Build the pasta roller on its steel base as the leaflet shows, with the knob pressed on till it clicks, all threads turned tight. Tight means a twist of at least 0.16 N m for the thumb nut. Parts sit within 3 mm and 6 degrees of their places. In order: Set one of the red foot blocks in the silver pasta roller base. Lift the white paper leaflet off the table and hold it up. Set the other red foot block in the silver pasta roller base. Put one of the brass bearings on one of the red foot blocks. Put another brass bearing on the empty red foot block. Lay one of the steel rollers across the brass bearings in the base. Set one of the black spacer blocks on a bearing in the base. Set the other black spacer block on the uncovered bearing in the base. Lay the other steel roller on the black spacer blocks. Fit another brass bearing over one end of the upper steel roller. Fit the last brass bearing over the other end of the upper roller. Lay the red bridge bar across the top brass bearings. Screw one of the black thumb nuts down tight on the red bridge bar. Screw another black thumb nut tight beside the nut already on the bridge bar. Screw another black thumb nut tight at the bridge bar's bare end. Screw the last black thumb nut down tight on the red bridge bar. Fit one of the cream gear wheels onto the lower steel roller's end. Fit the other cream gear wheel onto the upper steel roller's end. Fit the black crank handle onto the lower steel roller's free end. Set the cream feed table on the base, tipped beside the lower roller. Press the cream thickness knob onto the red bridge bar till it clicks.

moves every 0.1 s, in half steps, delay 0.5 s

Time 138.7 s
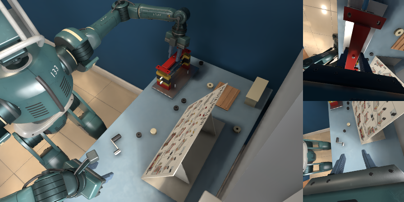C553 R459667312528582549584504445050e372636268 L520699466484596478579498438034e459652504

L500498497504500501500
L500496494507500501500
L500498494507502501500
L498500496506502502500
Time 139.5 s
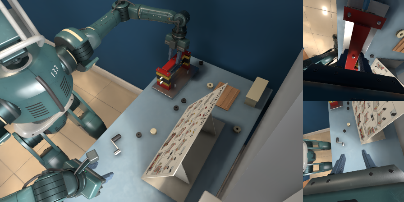C553 R459667312528583549584504445050e372636268 L520701465484597482579502439034e460651503

L497508500493502499500
L497508500493502499500
L497506500496500499500
hold
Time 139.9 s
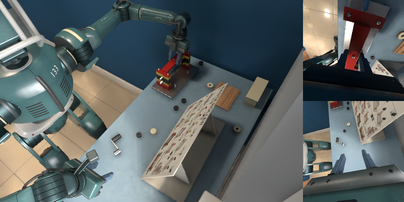C553 R459667312528582549584504445050e372636268 L520702465483597483579503439034e460651503

hold
L497504500499500499513
hold
hold
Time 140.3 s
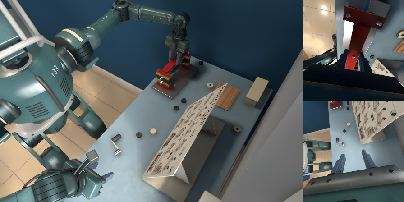C553 R459667312528582549584504445050e372636268 L520703465484596478579499438034e459651504

L500502500
L503488503
L506464508
L508446491503500500496
L506440457504500498500
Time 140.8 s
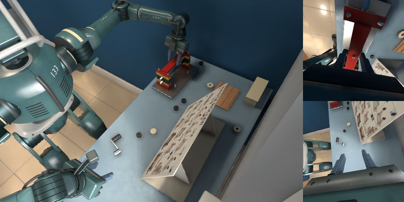C553 R459667312528582549584504445050e372636268 L520704465485596478579498438047e458652504

L503448428507500495500
L499466411508498494500
L499490405511498494500
L500516404511498494500
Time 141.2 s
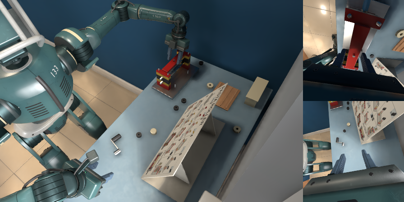C553 R459667312528582549584504445050e372636268 L521697465485596478579499438045e460651503

L499538408509496492500
L498554415511496491500
L498566424511498491500e540490461
Re497494500 L499574429509498492500e541490456
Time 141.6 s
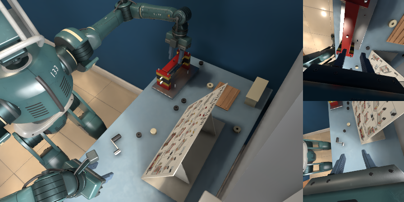C553 R459667312528582549584504445050e372636268 L521690447489598485579500439043e467649498

L498578436508498494500
L499576441508498494500
L499570453505498494500
L500558473503500497500
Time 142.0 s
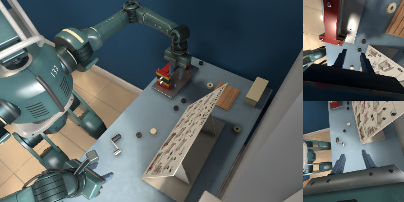C553 R459667312528583549584504445050e372636268 L521699430494600492581500441043e477647490

L499538489
L500516497
hold
hold
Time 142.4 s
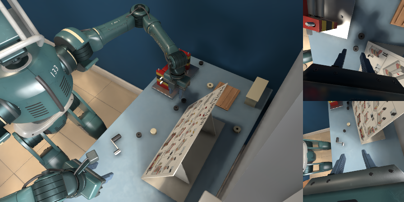C553 R459667312528583549584504445050e372635268 L521716416499600499581500442043e485647480

hold
hold
hold
hold
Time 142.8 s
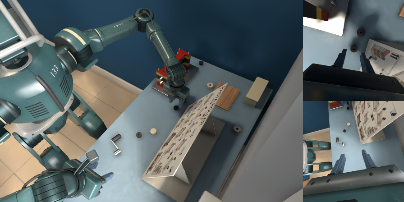C553 R459667312528582549584504445050e372635268 L521723413500600500581500442043e487649478

hold
L501514501
L503528500
L501536499
L501536499
L500532500
L500524500
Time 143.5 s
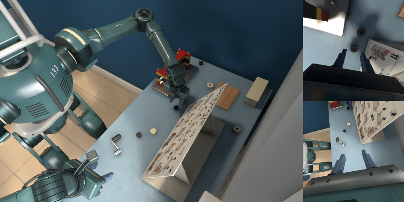C553 R459667312528582549584504445050e372635268 L521723414500600500581500442043e487649478

L500512500
hold
hold
L500500500500498500471
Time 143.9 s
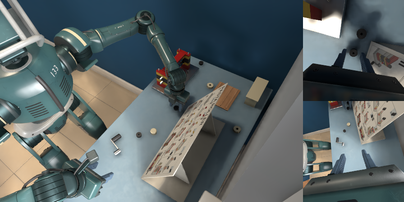C553 R459667312528582549584504445050e372635268 L521732413500600500581500442043e488651476

hold
hold
hold
hold
hold
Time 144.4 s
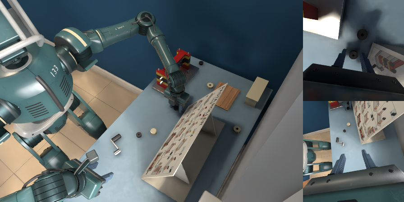C553 R459667312528582549584504445050e372635268 L521733413500600500582500442043e488651475

hold
hold
L499474504500496500500
L496444510500488500500
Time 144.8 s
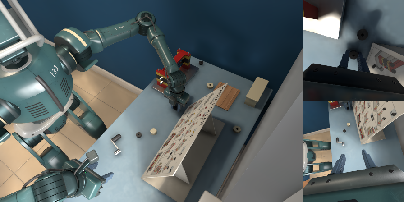C553 R459667312528582549584504445050e372635268 L521733413500600500582500443024e488651475

L493420523499470499500
L489408533499454499500
L488404540500442500500
L487404545500436500500
L485408551499432501500
L482416559499434501500
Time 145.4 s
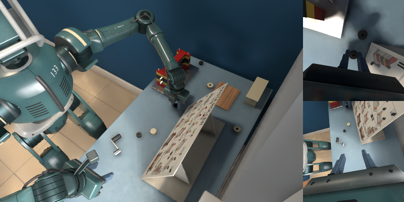C553 R459667312528582549584504445050e372635268 L521725415500600500586500449024e485649480

L479440572499440501500
L478468582499448501500
L481500566500464503500
L488520540501482501500e467514522
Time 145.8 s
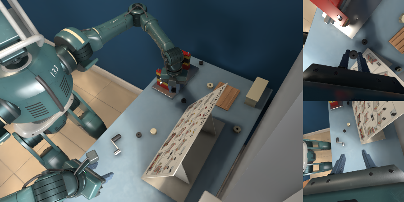C553 R459667312528582549584504445050e372635268 L517701426501600499600499498024e477647490

L495520517e485510508
L499508504500498500500e494504500
Le499500499
hold
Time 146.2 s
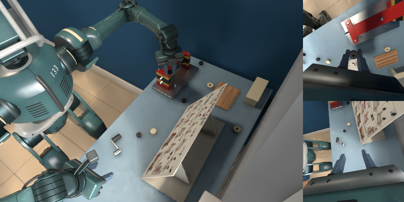C553 R459667312528582549584504446050e372635268 L513692441501600497594500534024e465649500

hold
hold
L500508500
L501514499503500500500
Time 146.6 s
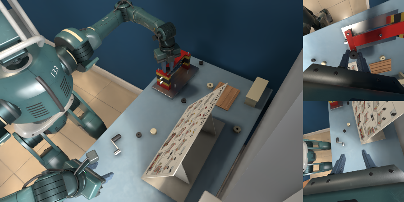C553 R459667312528582549584504445050e372635268 L512695444501600498592500539024e463650501

L501514499
L500512500
L500512500
L500512500
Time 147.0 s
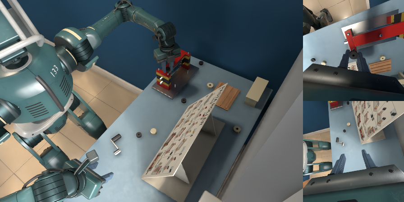C553 R459667312528582549584504445050e372635268 L512696444501600498592500539024e463650501

L500514500
L500514500
hold
L500504500
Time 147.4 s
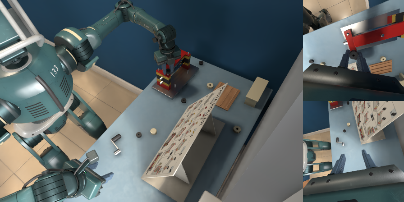C553 R459667312528582549584504445050e372635268 L512699444501600499592500539024e463650501

hold
hold
L500502500501550501500
L500502500501600501500
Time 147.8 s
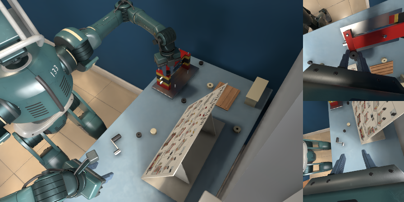C553 R459667312528582549584504445050e372635268 L512701444501600499592499539024e463650501

L500502500501616501500
L500502500500618500500
L500502500500618500500
L500502500501618501500e499504499
L500502500501618501500
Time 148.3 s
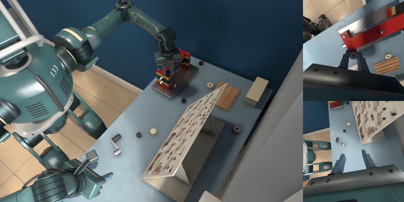C553 R459667312528582549584504445050e372635268 L512701444501600500600499492023e463650501

L500502500500618500500
L500502500500618500500
L500502500501618501500
L500502500501618501500
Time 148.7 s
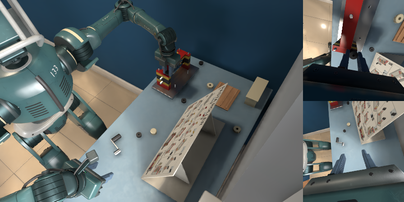C553 R459667312528582549584504445050e372635268 L512701444501600500565499424023e463650501

Re501500499 L500502500501618501500e500506500
L499502501501616501500
L500502500501616501500
L500502500501618501500
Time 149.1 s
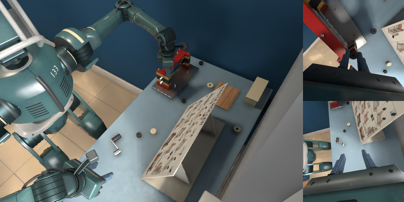C553 R459667312528582549584504445050e372635268 L512701444501600500471500404023e463650501

L500502500500618500500
L500500500500618500500
L500500500501618501500
L500500500500618500500
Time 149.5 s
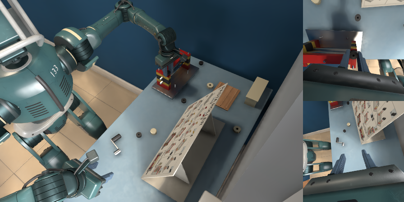C553 R459667312528582549584504445050e372636268 L512701444500600499412500452023e463650501

L500500500500618500500e499504499
L500500500501618501500
L500500500501618501500
L500500500501616501500
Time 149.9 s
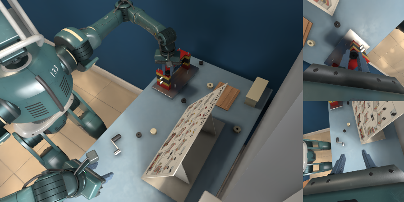C553 R459667312528582549584504445050e372636268 L512701444500600500408500539023e463650501

L500500500501616501500
L500500500501618501500
Re499500499 L500500500500602500510e500506500
L500500500500520500508
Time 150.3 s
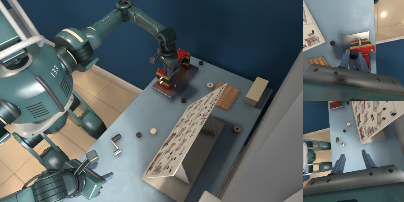C553 R459667312528582549584504445050e372636268 L512701444500600500472500596023e463650501

L500498500501432501500
L500500500501390501500
L500500500501382499500
L500500500501382499500
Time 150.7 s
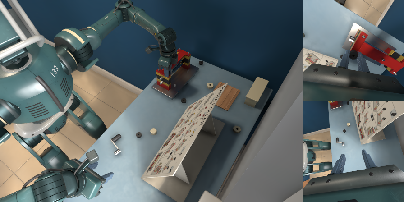C553 R459667312528582549584504445050e372636268 L512701444500600499553500585027e463650501

L500500500500382500500
L500500500500382500500
Re499500499 L500500500500382500500e500506500
L500498500500382497500
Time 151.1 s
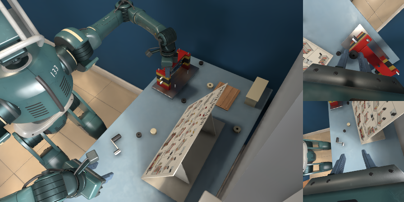C553 R459667312528582549584504445050e372636268 L512701444500600500488500599031e464650501

L500498500500382497500
L499502501500384500500
L500502500500382500500
L500500500500382500500
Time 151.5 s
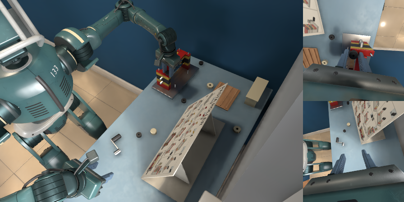C553 R459667312528582549584504445050e372636268 L512701444500600500415499553031e464650501

L500498500501382499500
L500500500501382499500
L500500500500384497500e499504499
L500500500499384499500
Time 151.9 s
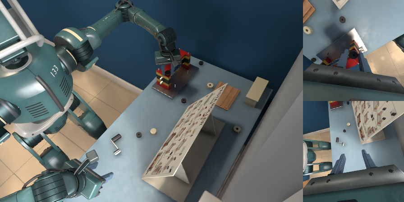C553 R459667312528582549584504445050e372636268 L512701444500600500410500457031e464650501

L500500500500382500500
L500500500500382500500
L500500500501382499500
L500500500501382499500
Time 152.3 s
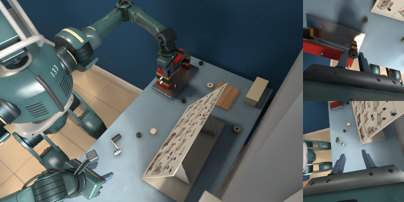C553 R459667312528582549584504445050e372636268 L512701444500600500476500403031e464650501

Re501500499 L501500499500382500500e500506500
L500500500499382499500
L500500500500382497500
L499502501500384500500
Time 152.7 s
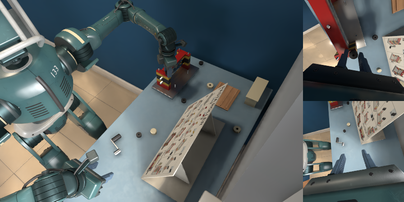C553 R459667312528582549584504445050e372636268 L512701444500600500552500415031e464650501

L500500500500400500482
L501500499500480500500
L500500500500570500500
L500500500500610500500
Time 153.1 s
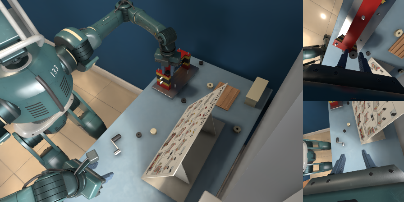C553 R459667312528582549584504445050e372636268 L512701444501600500599499487031e464650501

L500500500501618501500
L500500500500618503500e501504499
L500500500500618503500
L500500500500618503500
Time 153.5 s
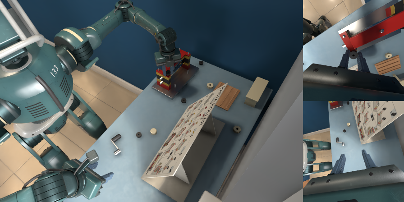C553 R459667312528582549584504445050e372636268 L512701444500600500600500503024e464650501

L500500500501618501500
L500500500501618501500
L500500500500618503500
L500500500501618501500
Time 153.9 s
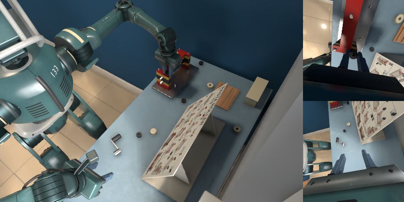C553 R459667312528582549584504445050e372637268 L512701444500600500556500417023e464650501

Re501500499 L500500500501618501500e501506499
L500500500501618501500
L500500500500616500500
L500500500500616503500
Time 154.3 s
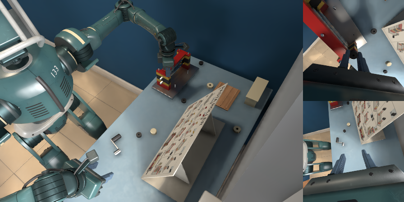C553 R459667312528582549584504445050e372636268 L512701444500600500471500404023e464649501

L500498500500618503500
L500498500500618500500
L500498500499618501500
L500498500500618503500
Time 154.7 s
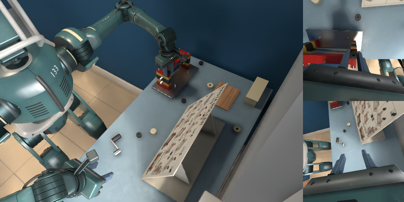C553 R459667312528582549584504445050e372636268 L512701444501600500412500452023e464650501

Re499500499 L500498500501618501500e501506499
L500498500501618501500
L500498500500618503500
L500498500501618501500
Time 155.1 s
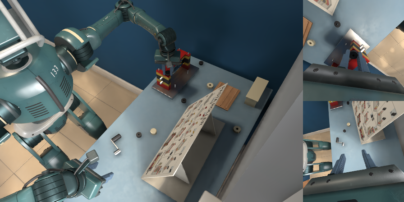C553 R459667312528582549584504445050e372636268 L512701444500600500408500539023e464650501

L500498500501618501500
L500498500501618501500
L500498500501610501500
L500498500501568501500
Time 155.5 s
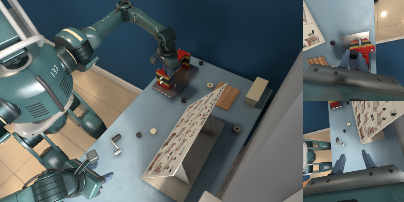C553 R459667312528582549584504445050e372636268 L512701444500600500472500596023e463650501

hold
L500498500500504500500
hold
hold
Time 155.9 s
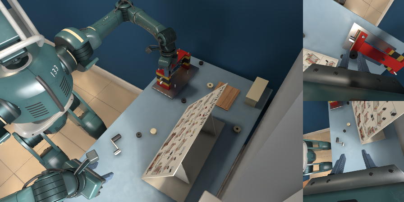C553 R459667312528582549584504445050e372636268 L512701444500600500561500580023e464650501

L500498500500450500510
L500498500500400500508e501506499
Re497494500 L500498500500384500500
Re496492499 L500500500500384500500e501504499
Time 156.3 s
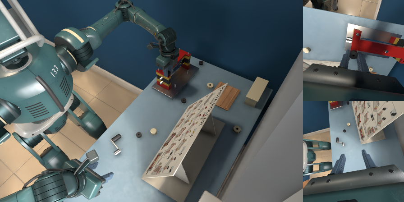C553 R459667312528582549584504445050e372636268 L512701444500600500564500577023e464650501

L500502500500382500500
L500502500501382499500
L499500501501382499500
L500498500500382500500
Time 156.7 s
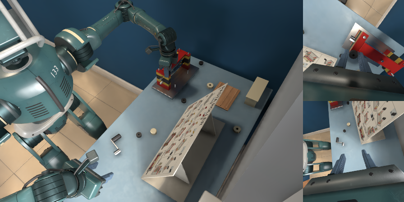C553 R459667312528582549584504445050e372636268 L512701444500600500511500599031e464650501

L500500500500382500500
L500500500500382500500
L500500500500384497500
L500500500500384497500e497504500
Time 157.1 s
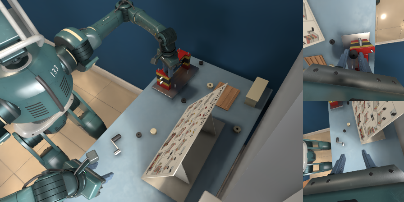C553 R459667312528582549584504445050e372636268 L512701444500600500429500571031e464650501

L500502500500382500500
L500500500500382500500
L500500500500382500500
L499500499501382499500
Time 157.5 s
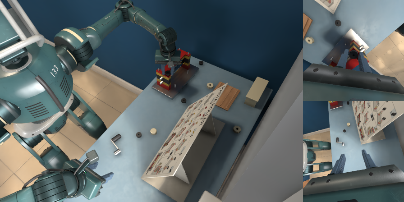C553 R459667312528582549584504445050e372636268 L513701444500600500401500489031e464649501

L500500500501382499500
Re501500499 L500500500500382497500e499506501
L500500500499382499500
L500498500500384500500
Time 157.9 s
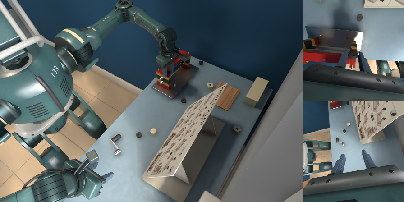C553 R459667312528582549584504445050e372636268 L512701444500600500456500410031e464650501

L499500501500384500500
L500500500501382499500
L500500500501382499500
L500500500500382500500
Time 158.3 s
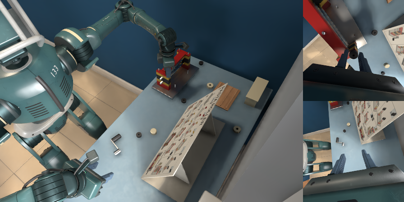C553 R459667312528582549584504445050e372636268 L512701444500600500532500405031e464650501

L501500499499382499500e499504499
L500500500500398500482
L500500500500482500500
L500500500500570500500
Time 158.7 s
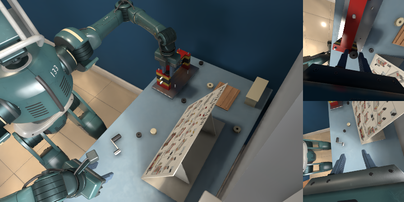C553 R459667312528582549584504445050e372636268 L512701444500600500597500476031e464650501

L500500500500610500500
L500500500500618500500
L500500500501618501500
Re501500499 L500500500501618501500e501506499
